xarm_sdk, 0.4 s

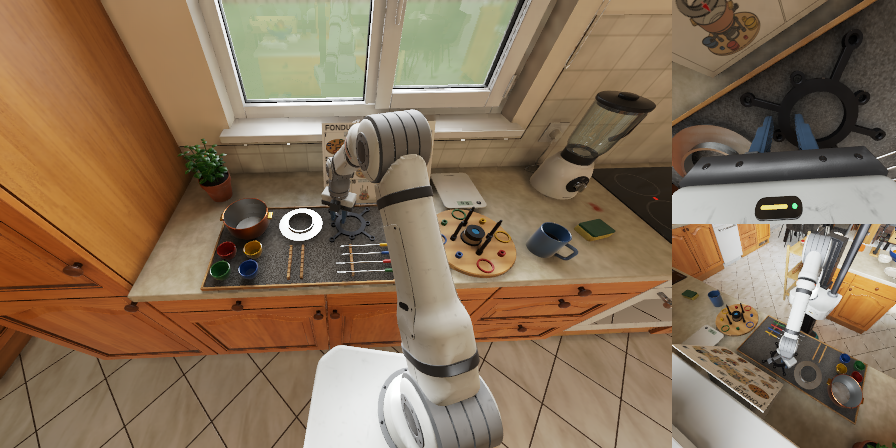R 610 233 23, 0 0 -100, -24 -97 0, 31. Base. Camera 1 160 687, 66 9 -75, 13 -99 0
arm.set_servo_cartesian([610.4, 232.8, 22.9, -179.7, -0.1, -13.9])
arm.set_gripper_position(236)
base.move(0.0, 0.0, 0.0)

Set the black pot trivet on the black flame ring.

arm.set_servo_cartesian([610.7, 232.9, 18.1, -179.7, -0.1, -13.9])
arm.set_gripper_position(0)
base.move(0.1, 0.0, 0.0)
